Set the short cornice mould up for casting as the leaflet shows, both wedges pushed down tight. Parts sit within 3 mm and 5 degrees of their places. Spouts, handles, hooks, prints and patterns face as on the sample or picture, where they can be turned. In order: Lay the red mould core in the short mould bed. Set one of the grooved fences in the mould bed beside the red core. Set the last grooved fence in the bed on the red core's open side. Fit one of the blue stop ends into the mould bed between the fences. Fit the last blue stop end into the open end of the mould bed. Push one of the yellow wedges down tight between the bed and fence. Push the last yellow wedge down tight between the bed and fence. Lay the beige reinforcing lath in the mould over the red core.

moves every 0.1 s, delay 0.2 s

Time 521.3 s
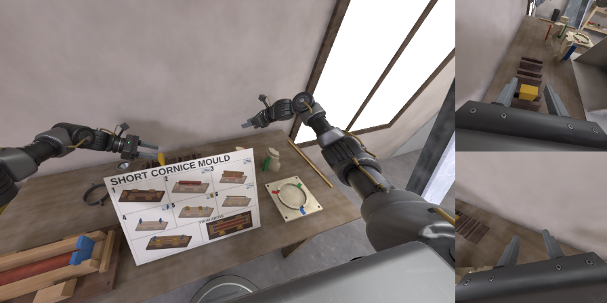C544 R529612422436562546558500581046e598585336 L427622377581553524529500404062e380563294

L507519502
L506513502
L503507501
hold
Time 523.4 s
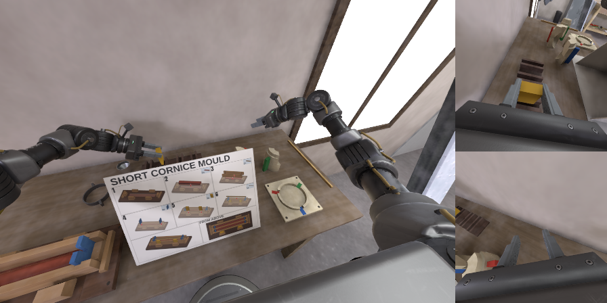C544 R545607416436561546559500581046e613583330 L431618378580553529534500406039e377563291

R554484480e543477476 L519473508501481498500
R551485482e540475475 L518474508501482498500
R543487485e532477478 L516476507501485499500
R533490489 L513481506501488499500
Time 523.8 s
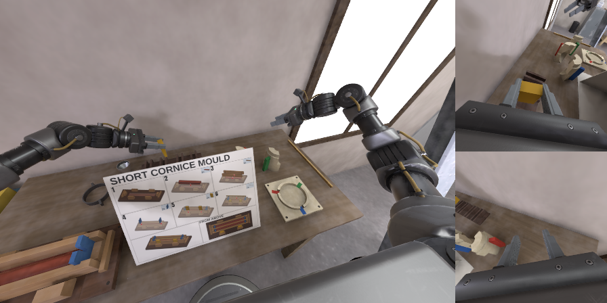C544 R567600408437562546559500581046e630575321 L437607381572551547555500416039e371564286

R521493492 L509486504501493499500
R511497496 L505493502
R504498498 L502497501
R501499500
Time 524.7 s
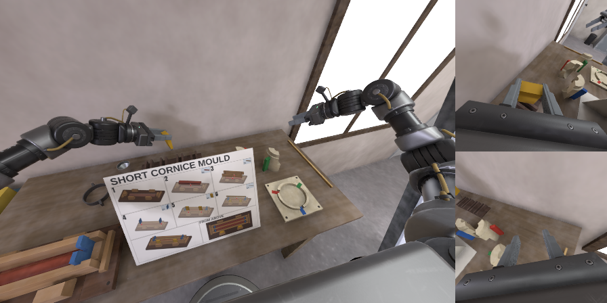C544 R579596404436562546558500581046e636571316 L442600383565549557566500425039e371563285

B488500529
R498498498 L497499497500499500500 B484499540
R497498498 B480499550
L497499498 B476499558
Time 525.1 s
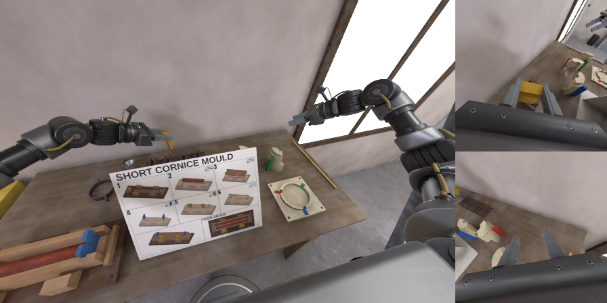C544 R579597404436562546558500581046e634571317 L442600383565550557566500425039e370563281

B473498565
R500499499 B470498573
R499499499 B469498576
L499499498 B468498577
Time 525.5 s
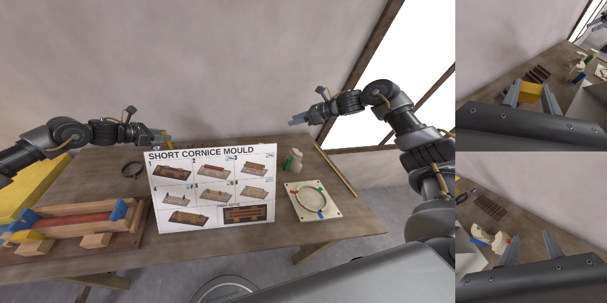C544 R579597404436562546558500581046e634571317 L442600383565550558567500425039e369563279

B467498580
R500500500 B467497580
B469498576
B470498571
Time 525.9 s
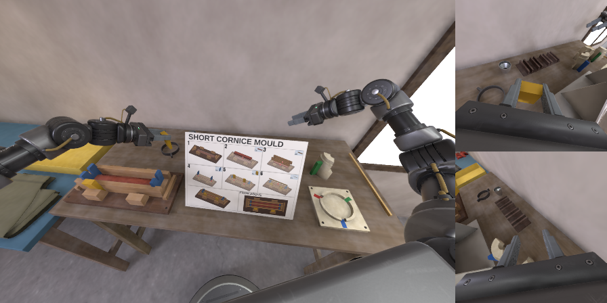C544 R579596404436562546558500581046e636571316 L442600383565550558566500425039e371563285

B473498564
R502501500 B476498559
L501500501 B480499548
R502501501 B484499538
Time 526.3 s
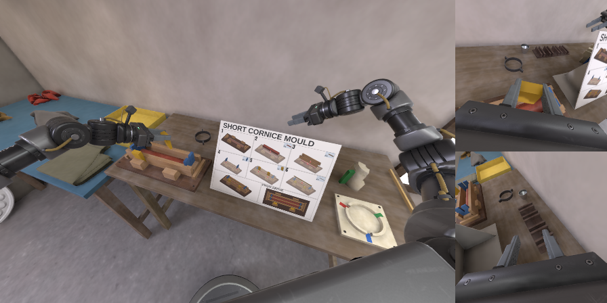C544 R578596404437562546558500581046e636571316 L442600383565549558567500425039e371563285

L502500501 B488499528
R502501500 L502500501 B493499517
R502501500 L503500502
R502500500
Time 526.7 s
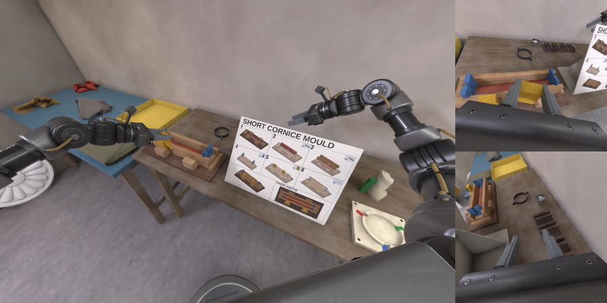C544 R579596404437562546558500581046e636571316 L442600383565549558567500425039e371563285

hold
hold
hold
L503497498
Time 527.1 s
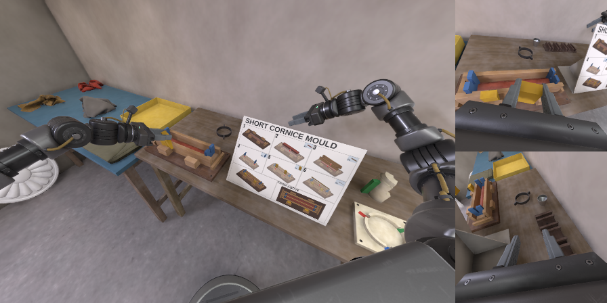C544 R579597404436562546558500581046e636571315 L442600383565550558567500425039e371563285

L508496499500499500500
L517492499500496500500
L524490498501491499500
L532490496501487499500
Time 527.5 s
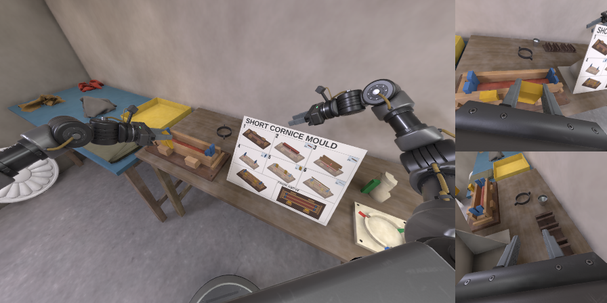C544 R579596404437562546558500581046e637571316 L444599383564550558567500426039e372563286

L537495495501484499500
L538505496501483499500
L533515497502484499500
L524523499502487499500
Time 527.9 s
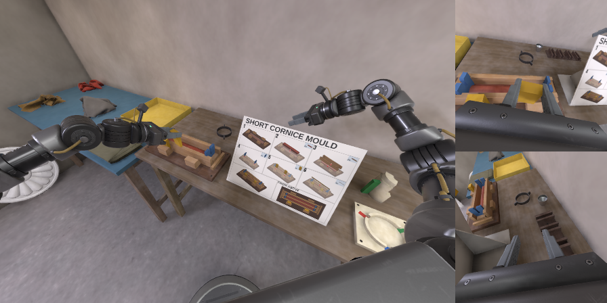C544 R579596404436562546558500581046e636571316 L459597382551548571581500442039e376565291

L513525501501492499500
L505521501500496499500
L500513501
L500507500
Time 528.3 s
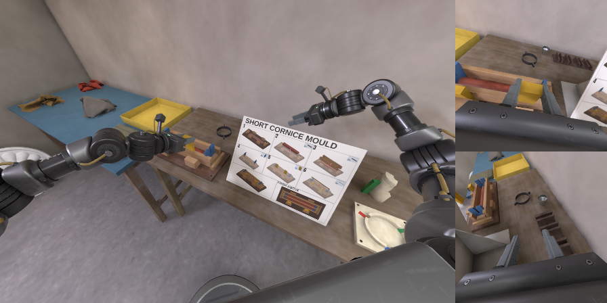C544 R579596404436562546558500581046e636571316 L465605381543547578588500452039e381573293

L500503500
hold
hold
hold
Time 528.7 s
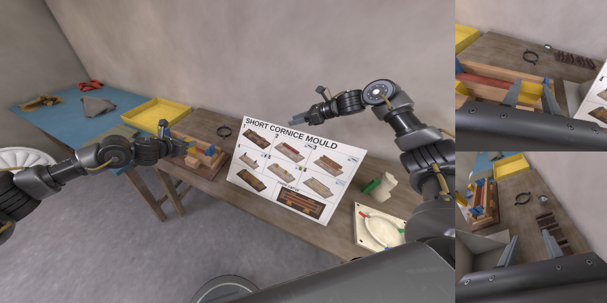C544 R579596404436562546558500581046e636571316 L466607382542546578588499453039e382575293

L500504500501500501500
L500509501
L501513501
L501514501
L501516500
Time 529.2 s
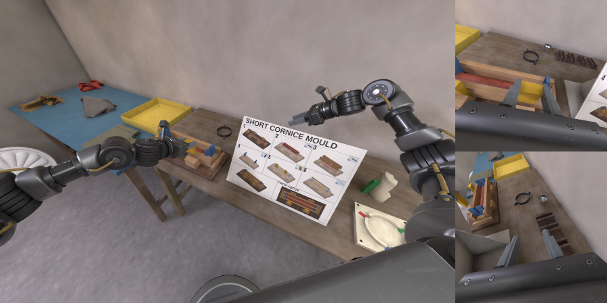C544 R579596404436562546558500581046e636571316 L466610382542546578588500453039e382577293

L501519500
L501521501
L500521502
L500521501
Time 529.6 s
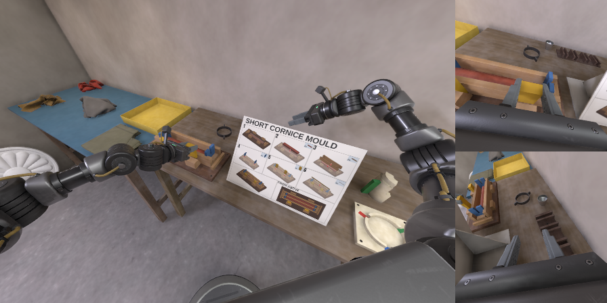C544 R579596404436562546558500581046e636571316 L466617383542546578588500453039e383581292

L500521502
R500502502 L501517502
L501514501
L501512501499500501500
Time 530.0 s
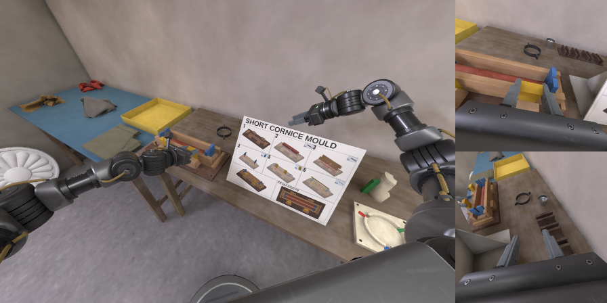C544 R579596404436562546558500581046e636571316 L466622383542545579588500453039e384585292

L501514501
L501516502
R500501502 L501519502
hold
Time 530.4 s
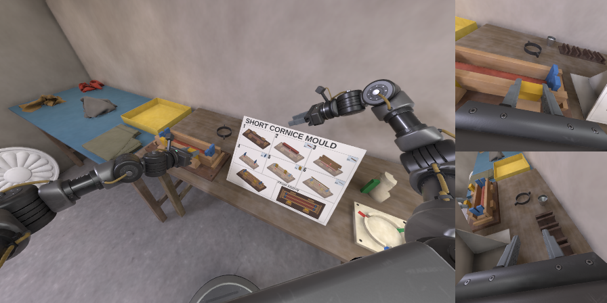C544 R579596404436562546558500581046e636571317 L466623384542545579588501453039e385585293

hold
R500503504 L501514501e502502501
L500509501
L500504501
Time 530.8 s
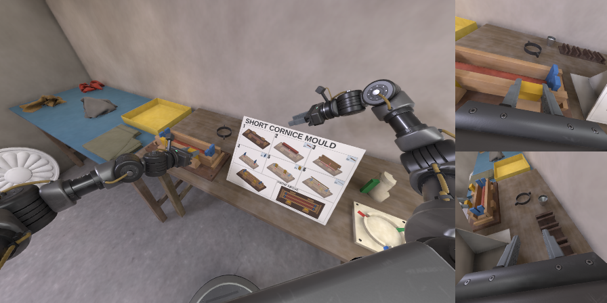C544 R579596404436562546558500581046e636571317 L466623384542545579588501453039e385585293

L500500500
R499500501 L500499500
hold
R499499500
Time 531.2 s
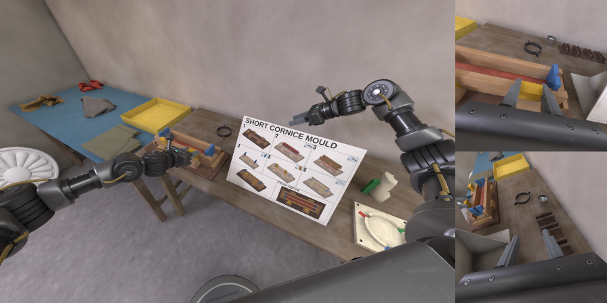C544 R579596404436562546558500581046e637570315 L466623383542546578588501453039e384584292

hold
hold
L500502500
L500506500
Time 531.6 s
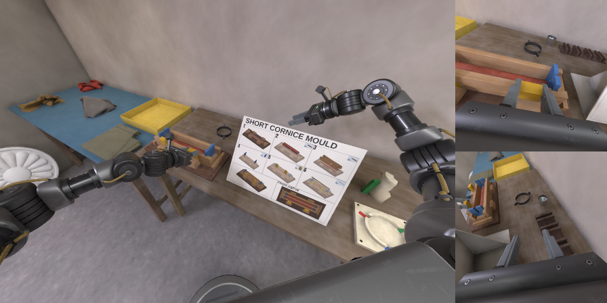C544 R579596404436562546558500581046e636570316 L466623383542546578588501453039e384584292

L500509501
L500513501
L500516501
R501502502 L501519502
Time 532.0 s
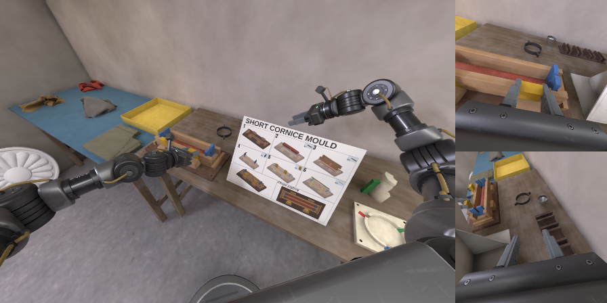C544 R579596404436562546558500581046e636571317 L466623384542546579588501453039e385584293

L501523502
L501525502
L501526502
L501525502
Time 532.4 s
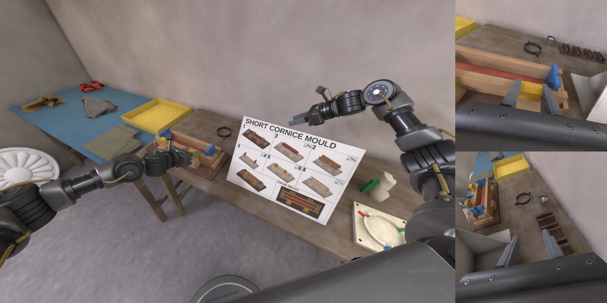C544 R579596405436562546558500581046e636571317 L466623385542545579588501453039e385585294

L501518502
L500510501
L500504500
R498501502 L499499500
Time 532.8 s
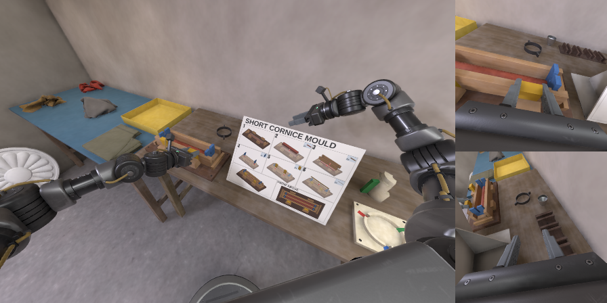C544 R579596404436562546558500581046e636571316 L466623384542546579588501453039e384585293

L499498500
hold
hold
L499498500500500500515
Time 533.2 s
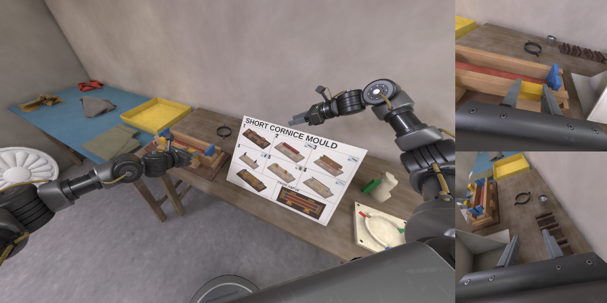C544 R579596404436562546558500581046e636571316 L466623383542546578588501453039e384584291

R500500500
hold
L500499499499500501500
R500500499
R504501497 L500497498
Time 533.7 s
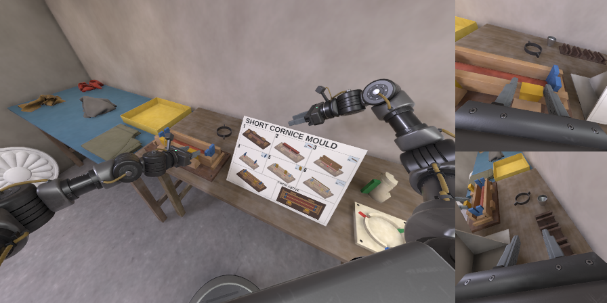C544 R579596404436562546558500581046e636571316 L466623383542546579588501453054e384584292

R509503493 L498492496
R518505486500501500500 L495482492
R528507480500502500500 L494475486
R538509473500505500500 L492471475497500501500
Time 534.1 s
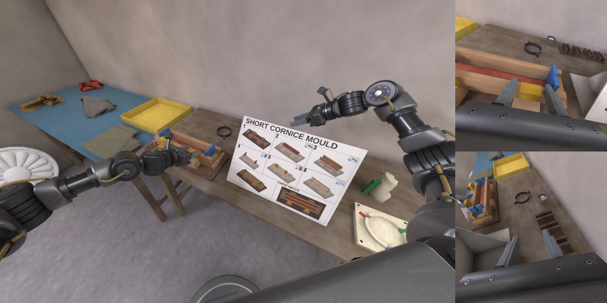C544 R582597401437562546559500581046e639571312 L466619381541547578588501453054e383582291

R545510469500508501500 L489474465494500503500
R551508467501513501500 L487479456491500504500
R553505467501516501500 L486488451491500504500e483466491
R551502467501518500500e527422438 L487493454491500504500e485471492
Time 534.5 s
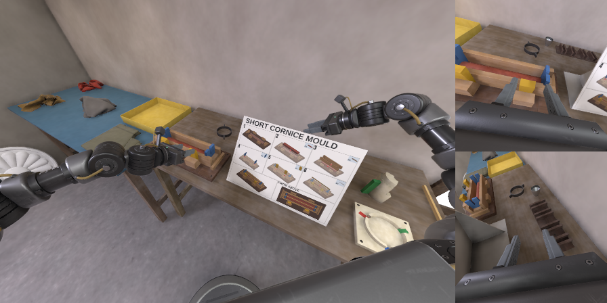C544 R602601389443562555570500572046e652566293 L461609367540554574588500453054e376572288

R548500467501517501500 L488496462493500503500e489479492
R550498466501518501500 L492498474495500502500e492487495
R552498465501519501500 L495499484e494492496
R553498464502519501500 Le498496499
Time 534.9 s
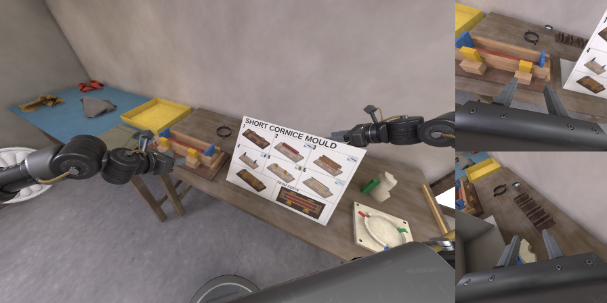C544 R619602378456561565583500556046e659537273 L457607354537560570588500453054e371564285

R553500462502519501500 L500500497
R552502461502519501500
R550503460501519500500 L500500500
R550505460501519500500
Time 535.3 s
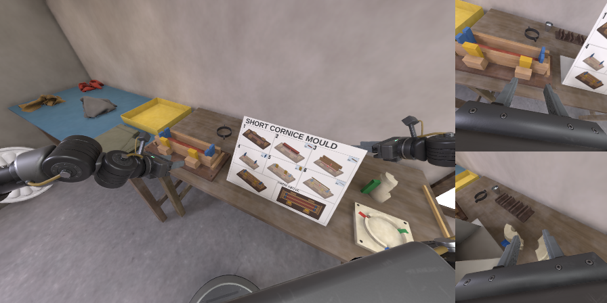C544 R640601363473559576594500533046e657522259 L457607352537561570588500453054e370563285

R550507460501519500500
R549510460501519500500
R549512460501519500500
R548514461501518500500
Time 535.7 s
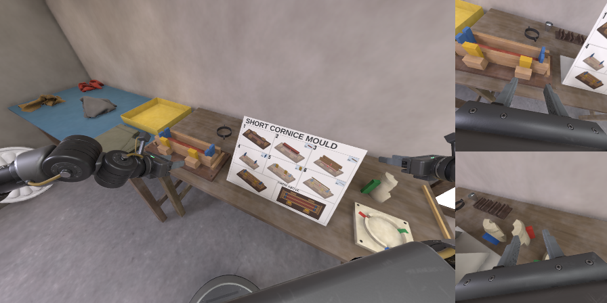C544 R660604347494558581600500508046e656517248 L457607352537561570588500453054e370563285

R547516461501518500500
R548519461501519500500
R547522462501519500500
R547526464501519499500e505518490
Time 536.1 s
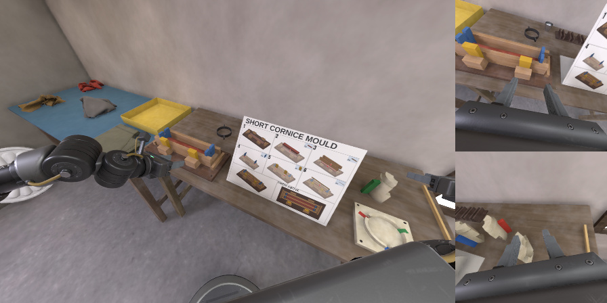C544 R681611329517557581598500479046e656519241 L457607352537561570588500453054e370563285

R546529465501518499500
R545533469501516500500
R541536475500512500500
R533538484500508500500
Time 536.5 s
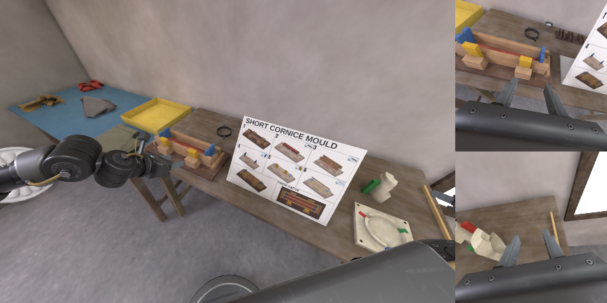C544 R696620318533555576592500460046e658527239 L457607352537561570588500453054e370562285

R522534493 L500500500
R512525500500502499500
R506515502
R502507502
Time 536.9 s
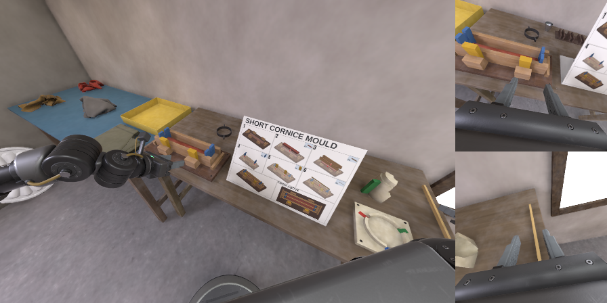C544 R706634314538555574589501454046e661538244 L457607352537561570588500453054e370562285

R500504501
R500501500
hold
hold
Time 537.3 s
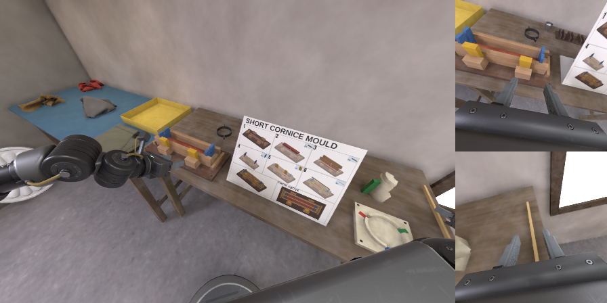C544 R707636314539555574588500453046e662540245 L457607352537561570588500453054e370562285

hold
hold
R500499499
R500499498
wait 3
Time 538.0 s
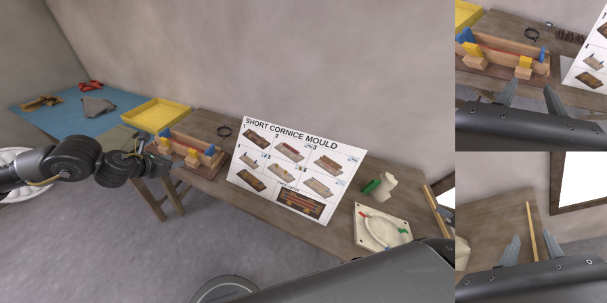C544 R707635314539555574588500453046e662540245 L457607352537561570588500453054e370562285

R501504502
R502509504499500501500
R503515507
R504519508
R504517507
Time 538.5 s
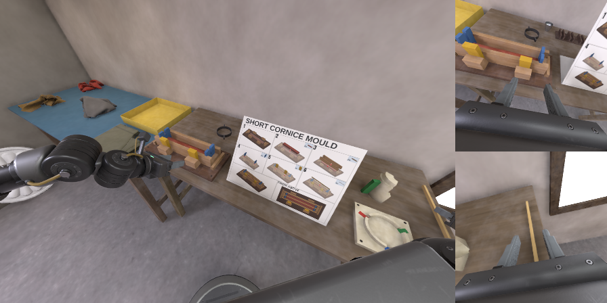C544 R708638315539556573588500453046e662542248 L457607352537561570588500453054e370562285

R503512505
R501506502
hold
hold
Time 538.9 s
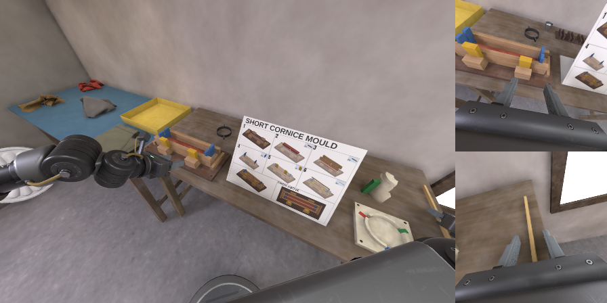C544 R709644317539556573588500453046e663547252 L457607352537561570588500453054e370562285

hold
R500500500500500500460
R500500500500500500460
R500500500500500500460
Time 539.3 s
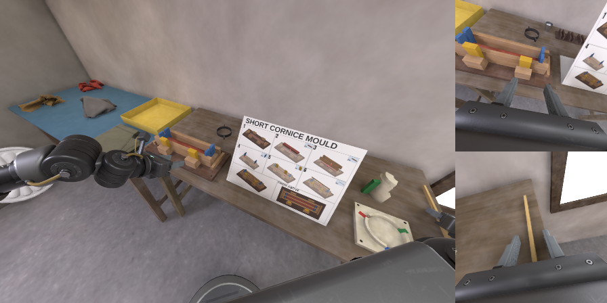C544 R709644317539556573588500453043e663547252 L457607352537561570588500453054e370562285

R499500500500500500464
hold
hold
R500499500
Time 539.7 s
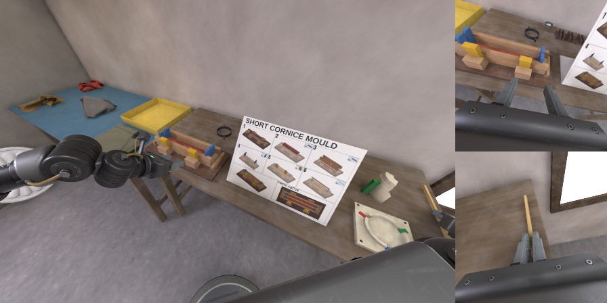C544 R709644317539556573588500453006e663547253 L457607352537561570588500453054e370562285

R500495500
R500489500e500494489
R498482504
R495475510
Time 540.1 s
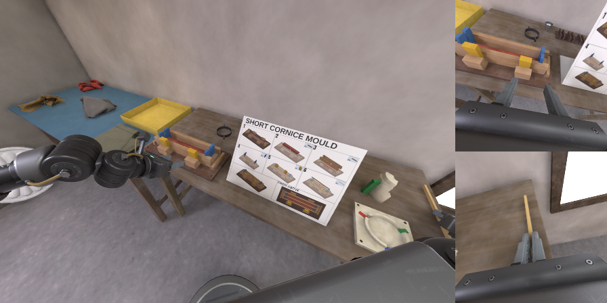C544 R709642317539556573588500453006e663546251 L457607352537561570588500453054e370563285

R489469521
R483465530
R477463537
R473462539500499500500
